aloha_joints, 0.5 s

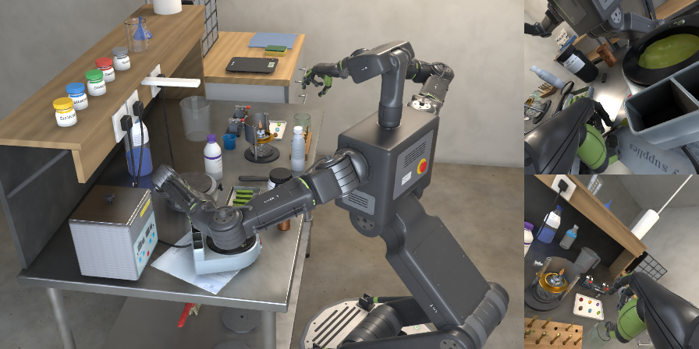R joints 97 77 -74 130 63 -62 49, 470 -248 1026, 40 10 -91, 89 19 41, 23, tips 4 19 123, 21 80 126, 5 33 83, -13 81 122, -21 38 54. L joints 58 64 -55 81 112 -102 -102, 404 371 801, 0 0 -100, 48 88 0, 7, tips 18 -31 106, 18 -63 108, 6 -43 74, -10 -40 66, -21 -39 60. Torso joints 297. Base. Camera -691 1322 1873, 57 -63 -52, -75 -66 -2
[1.015, 1.120, -0.961, 1.409, 1.959, -1.788, -1.774, 0.07, 0.018, -0.031, 0.106, 0.018, -0.063, 0.108, 0.006, -0.043, 0.074, -0.010, -0.040, 0.066, -0.021, -0.039, 0.060, 1.701, 1.340, -1.291, 2.275, 1.107, -1.074, 0.858, 0.24, 0.004, 0.019, 0.123, 0.021, 0.080, 0.126, 0.005, 0.033, 0.083, -0.013, 0.081, 0.122, -0.021, 0.038, 0.054, 0.297, 0.000, 0.000, 0.000]

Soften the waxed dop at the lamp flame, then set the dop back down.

[1.014, 1.121, -0.961, 1.411, 1.960, -1.787, -1.773, 0.00, 0.018, -0.036, 0.106, 0.019, -0.058, 0.108, 0.006, -0.043, 0.074, -0.010, -0.040, 0.065, -0.021, -0.039, 0.060, 1.701, 1.340, -1.291, 2.275, 1.107, -1.074, 0.859, 0.24, 0.004, 0.019, 0.123, 0.021, 0.080, 0.126, 0.005, 0.033, 0.083, -0.012, 0.081, 0.122, -0.021, 0.038, 0.054, 0.297, 0.000, 0.000, 0.000]
